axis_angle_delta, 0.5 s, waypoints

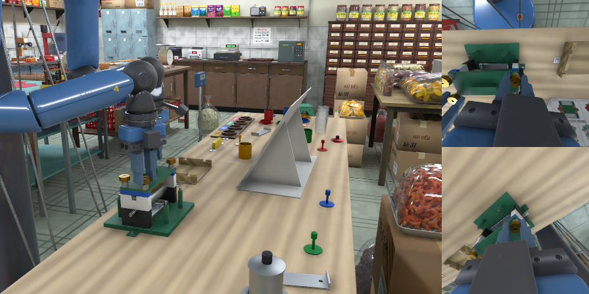R 291 -103 959, 0 0 -100, -68 -73 0, 23. L 278 55 957, 0 0 -100, 44 90 0, 23. Base. Camera 491 -929 1273, -3 96 -28, 100 3 1

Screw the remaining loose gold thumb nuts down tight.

right position: 0.0 0.0 0.1; rotation: -0.05 0.05 1.00 0.1; gripper: 3.9
left position: 0.0 0.0 0.0; rotation: -0.97 0.17 0.17 0.4; gripper: 3.8
base: 0.0 0.0 0.0
